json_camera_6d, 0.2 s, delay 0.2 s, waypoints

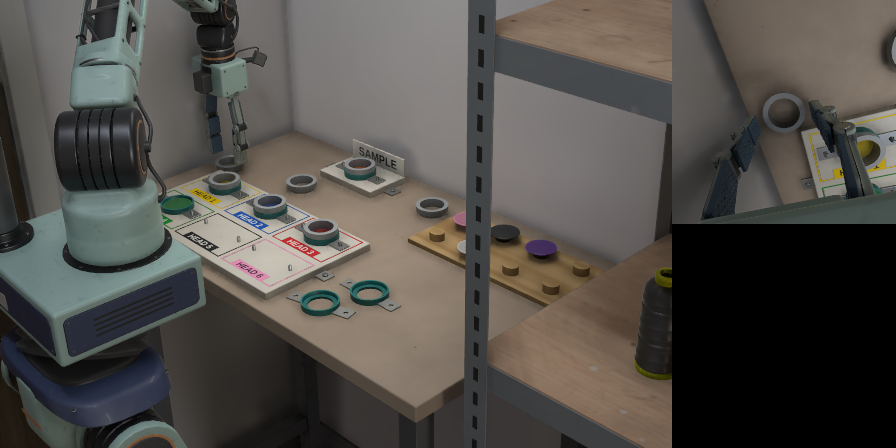R -208 -146 2087, 5 88 47, 66 33 -68, 68. Base. Camera 876, -5 -88 -47
{"arm": {"position": [-0.208, -0.146, 2.087], "rotation": [0.753, -0.342, 0.562, 0.656, 0.326, -0.681], "gripper": 0.068}, "base": [0.000, 0.000, 0.000]}

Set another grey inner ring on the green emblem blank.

{"arm": {"position": [-0.207, -0.134, 2.095], "rotation": [0.756, -0.338, 0.561, 0.653, 0.321, -0.687], "gripper": 0.068}, "base": [0.000, 0.000, -0.001]}
